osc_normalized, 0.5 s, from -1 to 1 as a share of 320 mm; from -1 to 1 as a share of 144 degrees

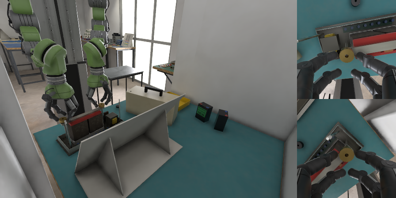R 482 -220 141, 0 -1 -100, -68 -74 0, 31, tips 19 -23 146, 18 24 146, -18 10 142, -18 -9 142. L 466 -51 143, 0 0 -100, -14 -99 0, 33, tips 18 25 146, 18 -24 147, -18 -17 144, -18 17 144. Base. Camera 1060 -357 494, -59 67 -45, 72 69 7

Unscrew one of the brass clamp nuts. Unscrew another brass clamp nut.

[0.018, 0.012, 0.002, 0.000, 0.000, -0.149, 0.51, 0.000, -0.005, 0.004, 0.000, 0.000, 0.000, 0.000, 0.039, 0.015, 0.000, -0.044, 0.014, 0.007, 0.019, -0.001, 0.000, 0.000, -0.148, 0.50, 0.000, -0.004, 0.000, 0.000, 0.000, 0.000, 0.000, -0.007, 0.004, 0.000, 0.006, 0.003, 0.000, 0.000, 0.000]
